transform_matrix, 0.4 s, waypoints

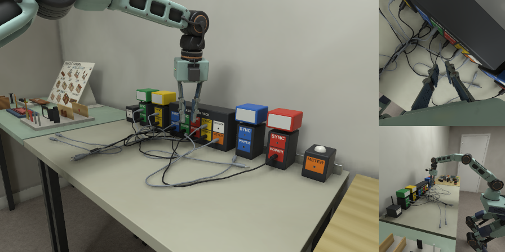R 693 -33 126, 10 14 -98, 82 -57 0, 22. Base. Camera 115 -564 312, 71 65 -27, 68 -74 2
matrix: 0.559 0.823 0.100 0.693 0.811 -0.568 0.142 -0.033 0.174 0.002 -0.985 0.126; gripper: 0.022
base: 0.000 0.000 0.000

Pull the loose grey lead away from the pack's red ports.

matrix: 0.348 0.935 0.067 0.692 0.918 -0.355 0.176 -0.053 0.189 0.001 -0.982 0.080; gripper: 0.015
